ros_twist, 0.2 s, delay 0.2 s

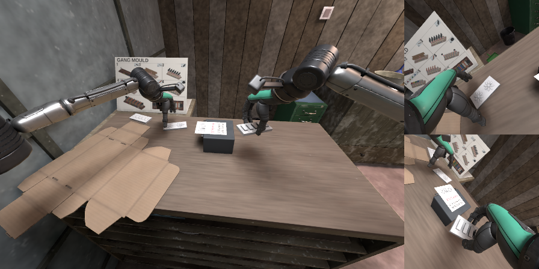R 538 -106 153, 2 1 -100, 93 38 2, 42, tips 15 14 125, 24 71 125, 6 70 125, -10 43 56, -22 42 51. L 679 208 78, 2 0 -100, -100 2 -2, 96, tips 15 12 123, 24 -103 125, 7 -104 126, -10 -40 65, -21 -39 58. Base. Head 6 32. Camera 147 8 422, 77 8 -63, 10 -100 -1

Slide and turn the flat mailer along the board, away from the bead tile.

right_twist: {linear: {x: 0.067, y: 0.216, z: -0.007}, angular: {x: -0.03, y: -0.02, z: -0.07}}
right_gripper: {position: 0.027}
right_thumb: {thumb_x: 0.000, thumb_y: 0.000, thumb_z: 0.000}
right_index: {index_x: 0.000, index_y: 0.000, index_z: 0.000}
right_middle: {middle_x: 0.000, middle_y: 0.000, middle_z: 0.000}
right_ring: {ring_x: 0.000, ring_y: 0.000, ring_z: 0.000}
right_little: {little_x: 0.000, little_y: 0.000, little_z: 0.000}
left_twist: {linear: {x: -0.092, y: 0.058, z: -0.011}, angular: {x: 0.02, y: -0.03, z: -1.05}}
left_gripper: {position: 0.096}
left_thumb: {thumb_x: 0.000, thumb_y: 0.000, thumb_z: 0.000}
left_index: {index_x: 0.000, index_y: 0.000, index_z: 0.000}
left_middle: {middle_x: 0.000, middle_y: 0.000, middle_z: 0.000}
left_ring: {ring_x: 0.000, ring_y: 0.000, ring_z: 0.000}
left_little: {little_x: 0.000, little_y: 0.000, little_z: 0.000}
cmd_vel: {linear: {x: 0.000, y: 0.000}, angular: {z: 0.00}}
head: {pan: 0.00, tilt: 0.00}
